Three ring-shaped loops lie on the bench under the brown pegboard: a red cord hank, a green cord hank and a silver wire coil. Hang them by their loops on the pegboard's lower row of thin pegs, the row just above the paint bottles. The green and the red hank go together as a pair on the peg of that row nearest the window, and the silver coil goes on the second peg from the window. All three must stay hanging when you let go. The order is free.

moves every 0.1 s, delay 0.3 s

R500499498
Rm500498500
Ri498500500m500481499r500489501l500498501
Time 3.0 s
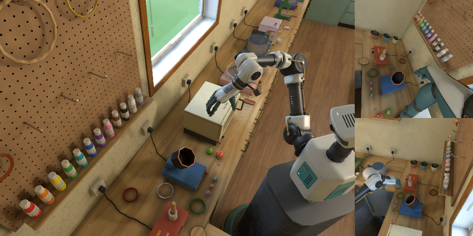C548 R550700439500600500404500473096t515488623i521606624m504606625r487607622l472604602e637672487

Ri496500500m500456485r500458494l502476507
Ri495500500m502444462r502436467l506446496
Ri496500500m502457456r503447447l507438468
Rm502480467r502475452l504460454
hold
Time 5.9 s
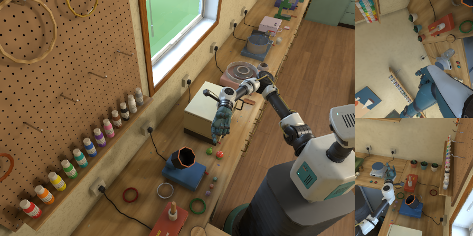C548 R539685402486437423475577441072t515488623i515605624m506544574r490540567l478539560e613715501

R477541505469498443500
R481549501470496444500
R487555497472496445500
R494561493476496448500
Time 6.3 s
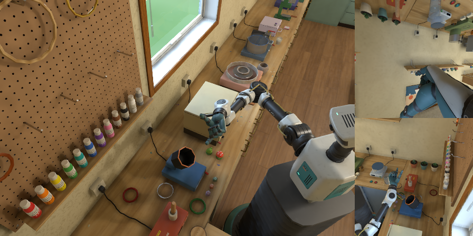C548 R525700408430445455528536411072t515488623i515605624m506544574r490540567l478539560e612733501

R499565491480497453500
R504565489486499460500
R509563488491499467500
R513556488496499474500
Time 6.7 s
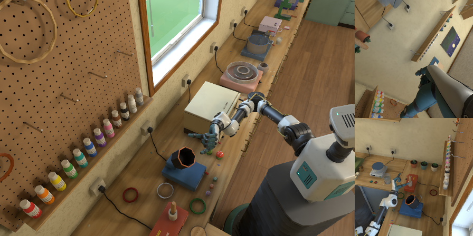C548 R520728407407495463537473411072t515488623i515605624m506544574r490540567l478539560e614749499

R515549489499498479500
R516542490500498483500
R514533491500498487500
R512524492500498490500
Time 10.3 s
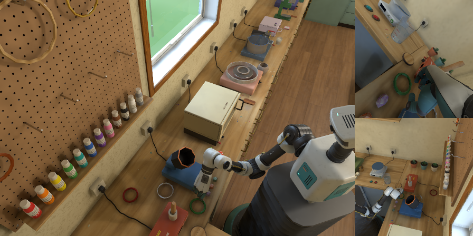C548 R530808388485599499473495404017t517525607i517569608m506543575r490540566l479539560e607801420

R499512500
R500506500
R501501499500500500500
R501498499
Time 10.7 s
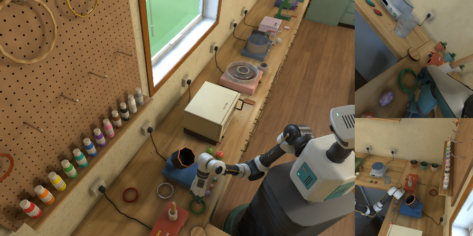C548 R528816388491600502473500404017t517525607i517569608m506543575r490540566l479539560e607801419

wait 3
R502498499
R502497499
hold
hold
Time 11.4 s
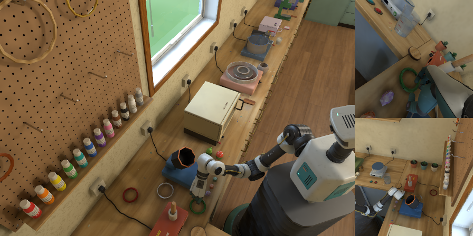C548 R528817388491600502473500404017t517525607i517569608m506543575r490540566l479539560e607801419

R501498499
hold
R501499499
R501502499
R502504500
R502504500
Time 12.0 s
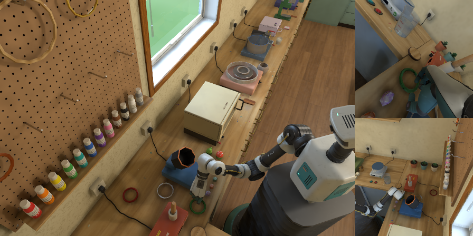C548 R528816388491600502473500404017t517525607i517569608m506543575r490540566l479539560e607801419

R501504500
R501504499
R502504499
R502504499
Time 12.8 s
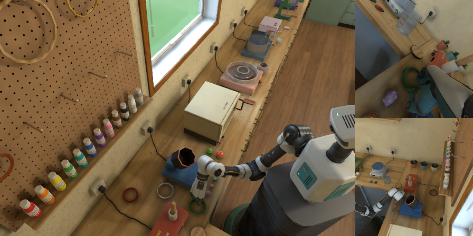C548 R529821388492600502473500404017t517525607i517569608m506543575r490540566l479539560e609802419

R501504499
R501503500
R501504500
R501504499
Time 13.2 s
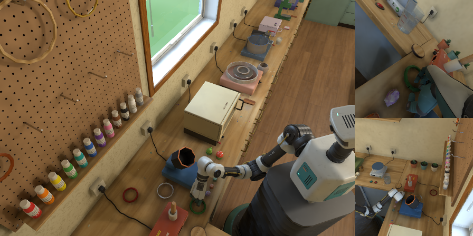C548 R529824388492600502473500404017t517525607i517569608m506543575r490540566l479539560e610802419

R501504499
R501504499
R501505500
R501498499
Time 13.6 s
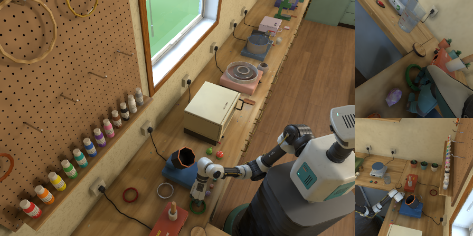C548 R529826388491600502473500404017t517525607i517569608m506543575r490540566l479539560e610802420

R501498500i500501501
hold
hold
hold
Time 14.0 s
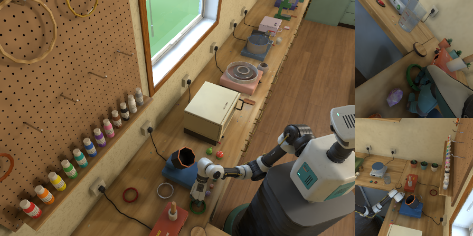C548 R529826388491600502473500404017t517525607i517569608m506543575r490540566l479539560e610802420

hold
Rt500504499i500497500
R501500499t500505499i500495500
Rt500505500
Ri500495500
Ri500496500
R501500500t500501500i500496501
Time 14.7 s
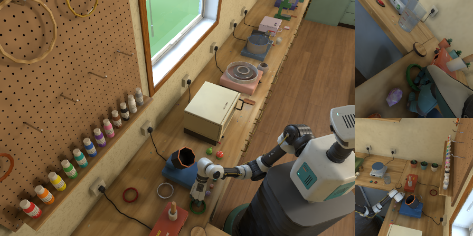C548 R529827388491600502473500404012t517528606i517567607m506543574r490540566l479539560e610802420

Rt500502500i500496501
Rt500503500i500496501
Rt500503500i500495501
Rt500503500i500495500
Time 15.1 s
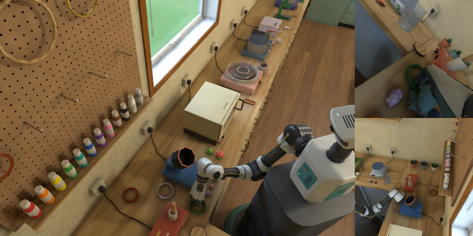C548 R529827388491600502473500404008t517530607i518563607m506543574r490540566l479539560e610802420

Rt500503500i500495500
Rt500501500i500499500
Rt501504497i501495497m500500499r500500499l500500499
Rt502509494i502490494m500500497r500500497l500500497
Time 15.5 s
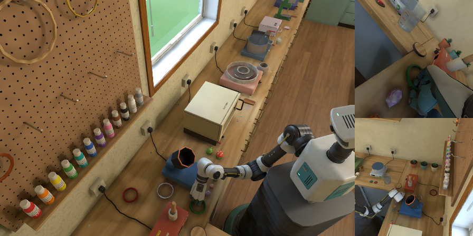C548 R529826387491600502473499404003t517533607i518558608m506543574r490540566l479539560e610802420

Rt502514492i503486492l501500497
Rm500500497r500500497
Ri503486493m500500497r500500497l501501497
Rm500500497
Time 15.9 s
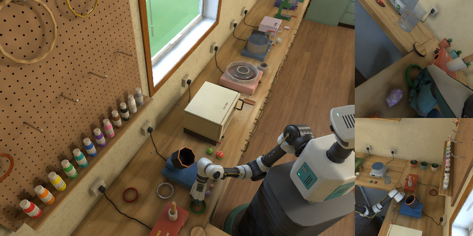C548 R529827388491600502473500404000t518535605i519557607m506543573r490540564l478539558e610802420

R502499500501499500500m500500497r500500497
R503492499501498502500t501514493m500500497r500501497l500500498
R504483498501496504500
R506471498502494507500m500500497r500501497l500500498
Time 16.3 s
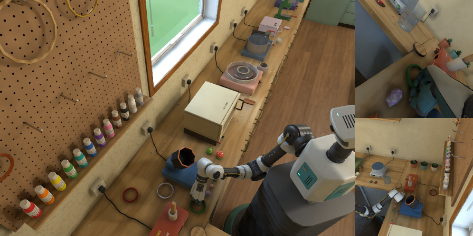C548 R529827388491600502473500404000t518535605i519556607m506543569r490540561l479540555e610802420

R508462498502493510500
R510454498502493512500t502513493i503486491m500500497r500501498l500501498
R512449500501494514500
R511447501499498516500
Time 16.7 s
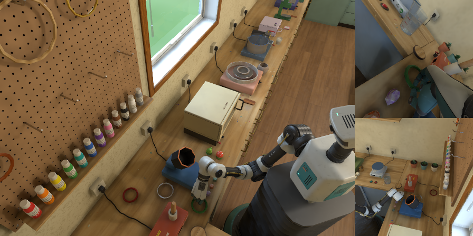C548 R530818387483599503480500402000t517536605i519556608m506543566r490541558l479540553e611802418

R509450502496501517500m500502499r499501499l500501500
R503451502493504517500
R497452503492506515500
R489451505493507514500
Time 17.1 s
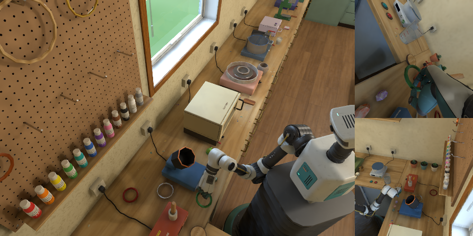C548 R533797388462592502486496401000t517536605i519556608m506544563r490542557l478541551e612803415

R482452507495508513500
R478452509496508511500
R476452511496508511500
R477453514496508510500
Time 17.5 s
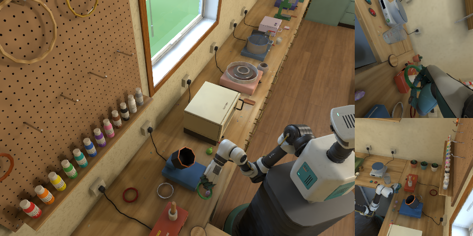C548 R530776390442581497480482404000t517536605i519556608m506545563r489542556l478542551e606800417

R478453515496509510500
R479453516496509510500
R480454516496509511500
R481454518496509511500
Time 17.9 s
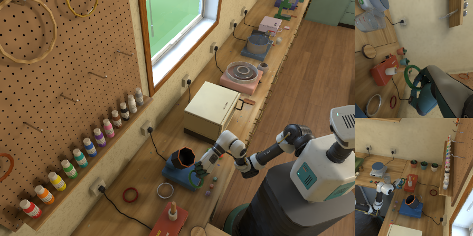C548 R519755396430572501471473408000t517536605i519556608m506545563r489542556l478542551e593793422

R481454519496509511500
R482454520496508511500
R483455521495508510500
R483455522495508510500
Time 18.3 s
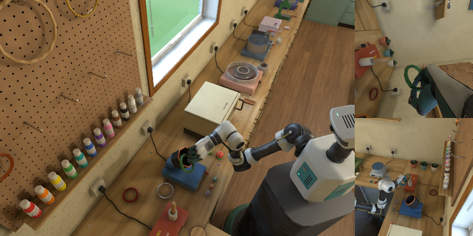C548 R509735404421560507464462414000t517536605i519556608m506545563r489542556l478542551e583784428

R483454523495509511500
R483454524495509511500
R484455524495508510500
R484455524495508510500t503512494i503486490r500501500
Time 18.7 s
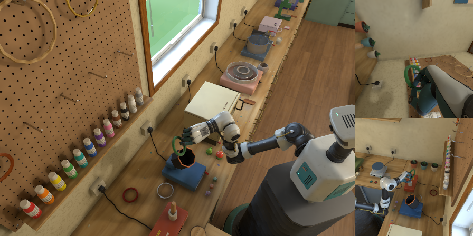C548 R500716414414549513461451422000t517536605i519556608m506545563r489542556l478542551e576775434

R485455525494507511500
R485456526494507511500
R485456526495508510500
R486456526495508510500
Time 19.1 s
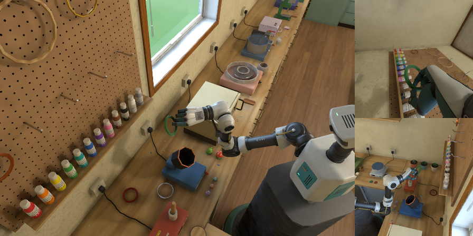C548 R492697425409537520460439431000t517536605i519556608m506545563r490543556l478542551e570765438

R487457526494507511500
R487457527494507511500
R488458527495507510500
R490462524495506509500
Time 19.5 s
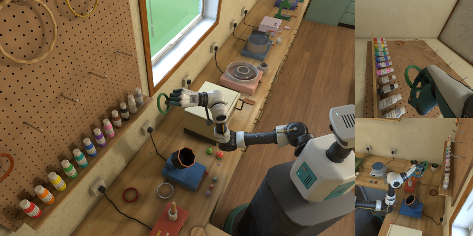C548 R485678438407526527463428441000t518536605i519556608m506545563r490543556l478542551e565754439

R491466522495506509500
R493471518496505508500
R495475515497504506500
R497481511498503504500
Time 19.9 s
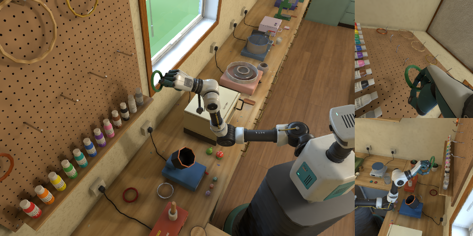C548 R479661450407515534469419451000t518536605i519556608m506545563r490543556l478542551e562743439

R499486508499502503500
R501492504499501502500
hold
hold
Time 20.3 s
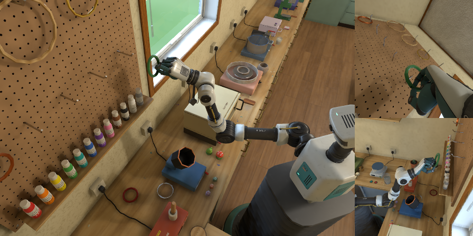C548 R476652456408510538472415456000t518536605i519556608m506545563r490543556l478542551e561737439

hold
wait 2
R502498498
hold
hold
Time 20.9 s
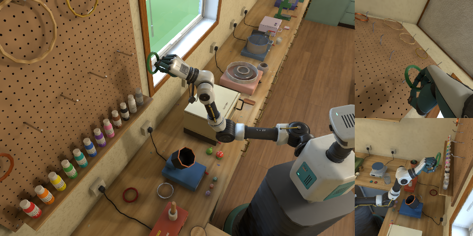C548 R476651457408509539473414457000t518536605i519556608m506545563r490543556l478542551e561737439

hold
R498496497
R492493496
R487491496
R483490496
R480491498
R477492500t502512495i504485489
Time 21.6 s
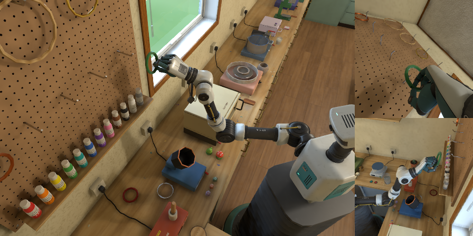C548 R474650456408509539473414457000t518536605i519556608m506545563r490543556l478542551e560733436

R477493505
R478495510
R480499512
R481502512
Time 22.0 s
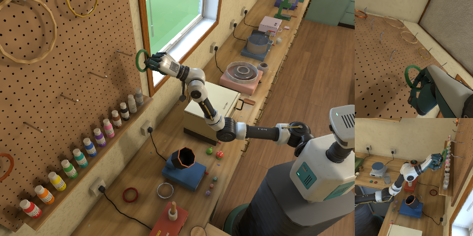C548 R463647456408509539473414457000t518535606i519556608m506545563r490543556l478542551e559724433

R483504510
R486505507
R490506505
R493506504
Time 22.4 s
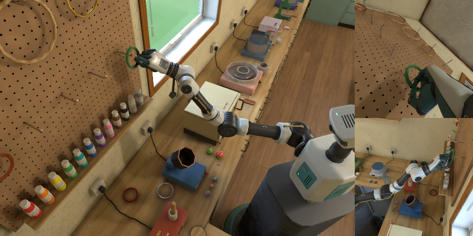C548 R454647462408509539473414457000t518535606i519556608m506545563r490543556l478542551e560715434

R497506502
R500505500
R501502499
hold
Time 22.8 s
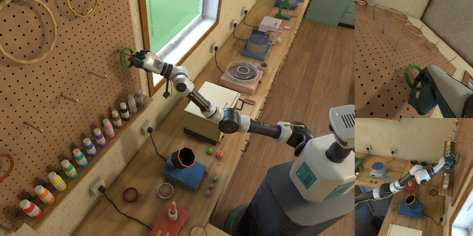C548 R449651465408509539473414457000t518535606i519556608m506545563r490543556l478542551e560713435

hold
hold
hold
hold
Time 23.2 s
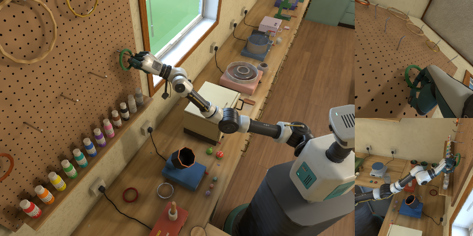C548 R448652465408509539473414457000t518535606i519556608m506545563r490543556l478542551e560713435

R503498498t501506498i502492495
Rt500500501i500499500
R503499498t500498500i500502500
Rt500496500i499504500
R503499499t500492498i499511499m500499503r500499502l500499501
R503499499t499490499i498511499m500499506r500498504l501498505
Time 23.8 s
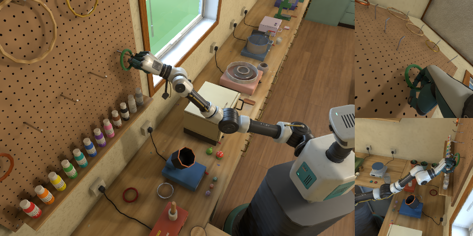C548 R448652465408509539473414457003t518534607i519556608m506545563r490543556l478542551e560714435

R503500498t499496500i499507500r500499503l500499503
R503500498m500500506r500499507l501498504
Rm500500505l501498503
R503499499t500501500m500499505r500499505
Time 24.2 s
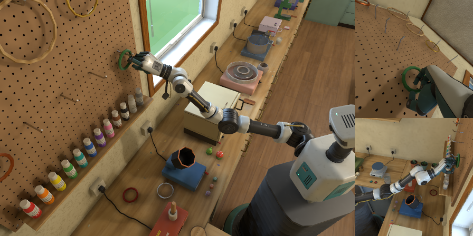C548 R448653465408509539473414457016t517525606i517567607m506544567r490541559l478540554e560715435

Rr500500502l501500502
Rr500500501
Rm500500501r500500501
Rl500500501
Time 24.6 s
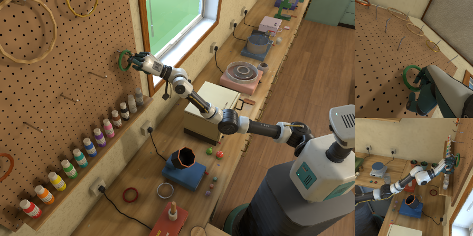C548 R449653465408509539473414457015t517526606i517568608m506544573r490540565l479538558e560715435

hold
Rl500500501
hold
hold
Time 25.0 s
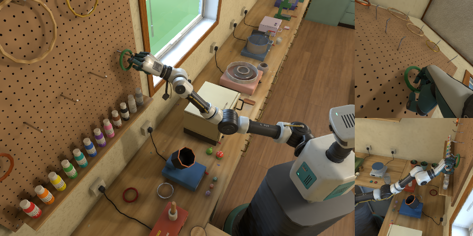C548 R449653465408509539473414457014t517526606i517568608m506543574r490540566l479539559e560715435

hold
hold
hold
hold
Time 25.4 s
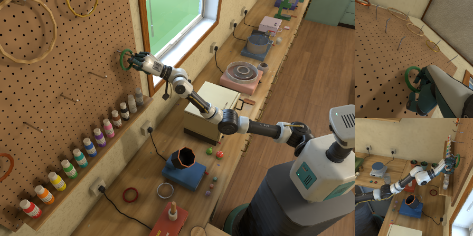C548 R449653465408509539473414457014t517526606i517568608m506543574r490540566l479539559e560715435

hold
hold
hold
hold
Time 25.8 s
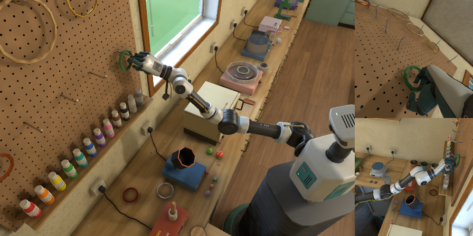C548 R449653465408509539473414457014t517526606i517568608m506543574r490540566l479539559e560715435

hold
hold
hold
hold
